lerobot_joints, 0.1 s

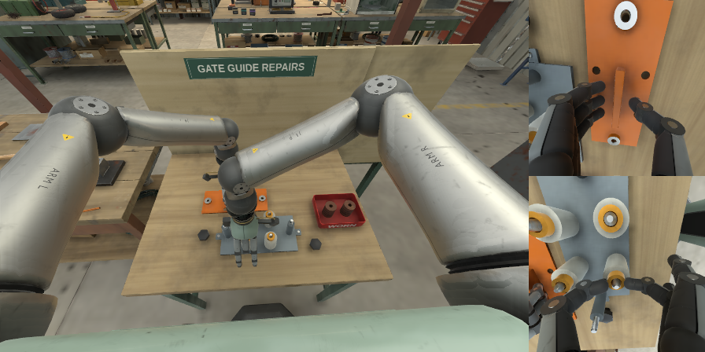R joints 97 2 -113 109 -66 -1 16, 377 38 919, -1 1 -100, -100 0 1, 20, tips 0 -20 129, 23 79 145, 0 17 131, -23 78 144. L joints 95 11 -124 75 -62 16 -25, 569 94 882, -8 2 -100, 100 0 -8, 35, tips 0 27 145, 23 -25 147, 0 -26 147, -23 -25 147. Torso joints 801. Base. Camera 133 -4 1523, 64 -4 -77, -6 -100 0
{"right_j1.pos": 96.8, "right_j2.pos": 2.0, "right_j3.pos": -113.2, "right_j4.pos": 109.5, "right_j5.pos": -65.7, "right_j6.pos": -1.0, "right_j7.pos": 15.8, "right_grip.pos": 16, "right_thumb_x.pos": 0.0, "right_thumb_y.pos": -20.3, "right_thumb_z.pos": 128.8, "right_index_x.pos": 23.0, "right_index_y.pos": 78.6, "right_index_z.pos": 144.6, "right_middle_x.pos": 0.0, "right_middle_y.pos": 17.1, "right_middle_z.pos": 130.7, "right_ring_x.pos": -23.0, "right_ring_y.pos": 78.3, "right_ring_z.pos": 144.2, "left_j1.pos": 94.6, "left_j2.pos": 10.6, "left_j3.pos": -123.7, "left_j4.pos": 74.8, "left_j5.pos": -62.0, "left_j6.pos": 16.3, "left_j7.pos": -24.6, "left_grip.pos": 28, "left_thumb_x.pos": 0.0, "left_thumb_y.pos": 26.9, "left_thumb_z.pos": 144.8, "left_index_x.pos": 23.0, "left_index_y.pos": -25.3, "left_index_z.pos": 146.8, "left_middle_x.pos": 0.0, "left_middle_y.pos": -25.5, "left_middle_z.pos": 146.9, "left_ring_x.pos": -23.0, "left_ring_y.pos": -25.3, "left_ring_z.pos": 146.9, "t1.pos": 801.5, "forward.pos": 0.0, "left.pos": 0.0, "turn_left.pos": 0.0}

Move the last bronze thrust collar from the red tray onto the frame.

{"right_j1.pos": 96.8, "right_j2.pos": 2.0, "right_j3.pos": -113.2, "right_j4.pos": 109.6, "right_j5.pos": -65.7, "right_j6.pos": -1.0, "right_j7.pos": 15.9, "right_grip.pos": 18, "right_thumb_x.pos": 0.0, "right_thumb_y.pos": -21.9, "right_thumb_z.pos": 128.9, "right_index_x.pos": 23.0, "right_index_y.pos": 79.0, "right_index_z.pos": 144.1, "right_middle_x.pos": 0.0, "right_middle_y.pos": 18.0, "right_middle_z.pos": 130.5, "right_ring_x.pos": -23.0, "right_ring_y.pos": 78.4, "right_ring_z.pos": 144.2, "left_j1.pos": 93.3, "left_j2.pos": 10.2, "left_j3.pos": -124.0, "left_j4.pos": 73.8, "left_j5.pos": -61.2, "left_j6.pos": 15.6, "left_j7.pos": -25.0, "left_grip.pos": 28, "left_thumb_x.pos": 0.0, "left_thumb_y.pos": 27.1, "left_thumb_z.pos": 145.0, "left_index_x.pos": 23.0, "left_index_y.pos": -24.9, "left_index_z.pos": 146.9, "left_middle_x.pos": 0.0, "left_middle_y.pos": -25.3, "left_middle_z.pos": 147.0, "left_ring_x.pos": -23.0, "left_ring_y.pos": -25.1, "left_ring_z.pos": 147.0, "t1.pos": 801.6, "forward.pos": -0.1, "left.pos": 0.1, "turn_left.pos": 0.0}
